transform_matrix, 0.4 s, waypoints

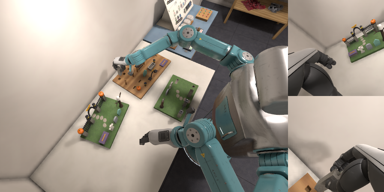R 757 -351 137, 19 -10 -98, 88 -42 21, 18, tips 16 31 125, 21 64 125, 4 63 125. L 535 142 322, 0 0 -100, -100 0 0, 96, tips 15 12 123, 21 -106 124, 4 -106 125. Base. Camera 576 255 941, 2 -45 -89, -100 0 -2
right matrix: 0.432 0.882 0.191 0.757 0.902 -0.421 -0.097 -0.351 -0.005 0.214 -0.977 0.137; gripper: 0.018; thumb: 0.016 0.031 0.125; index: 0.021 0.064 0.125; middle: 0.004 0.063 0.125
left matrix: 0.000 -1.000 0.000 0.535 -1.000 0.000 -0.001 0.142 0.001 0.000 -1.000 0.322; gripper: 0.096; thumb: 0.015 0.012 0.123; index: 0.021 -0.106 0.124; middle: 0.004 -0.106 0.125
base: 0.000 0.000 0.000

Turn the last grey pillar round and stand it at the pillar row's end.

right matrix: -0.005 0.978 0.209 0.675 1.000 0.005 -0.001 -0.340 -0.002 0.209 -0.978 0.163; gripper: 0.003; thumb: 0.016 0.043 0.121; index: 0.021 0.058 0.123; middle: 0.004 0.058 0.123
left matrix: 0.000 -1.000 0.000 0.535 -1.000 0.000 0.000 0.142 0.000 0.000 -1.000 0.322
